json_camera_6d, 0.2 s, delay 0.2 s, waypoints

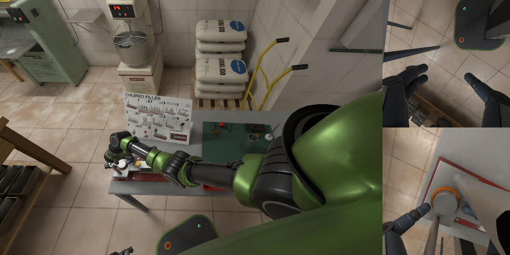R -389 208 894, -2 56 83, 88 -38 28, 55, tips 0 -37 134, 12 36 136, -12 36 136. L -242 552 636, -11 36 93, 38 88 -29, 70, tips 0 44 145, 12 -43 147, -12 -43 147. Base. Head -28 54. Camera 1731, 0 -58 -81
{"right": {"position": [-0.389, 0.208, 0.894], "rotation": [-0.477, -0.731, 0.488, 0.879, -0.383, 0.284], "gripper": 0.055, "thumb": [0.000, -0.037, 0.134], "index": [0.012, 0.036, 0.136], "middle": [-0.012, 0.036, 0.136]}, "left": {"position": [-0.242, 0.552, 0.636], "rotation": [0.917, -0.325, 0.233, 0.385, 0.876, -0.291], "gripper": 0.070, "thumb": [0.000, 0.044, 0.145], "index": [0.012, -0.043, 0.147], "middle": [-0.012, -0.043, 0.147]}, "base": [0.000, 0.000, 0.000], "head": [-0.487, 0.949]}

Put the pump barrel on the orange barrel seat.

{"right": {"position": [-0.366, 0.175, 0.863], "rotation": [-0.480, -0.722, 0.499, 0.877, -0.387, 0.284], "gripper": 0.053, "thumb": [0.000, -0.036, 0.135], "index": [0.012, 0.035, 0.136], "middle": [-0.012, 0.035, 0.136]}, "left": {"position": [-0.241, 0.552, 0.636], "rotation": [0.917, -0.325, 0.233, 0.384, 0.876, -0.291], "gripper": 0.070, "thumb": [0.000, 0.044, 0.145], "index": [0.012, -0.043, 0.147], "middle": [-0.012, -0.043, 0.147]}, "base": [0.000, 0.000, 0.000], "head": [-0.487, 0.949]}
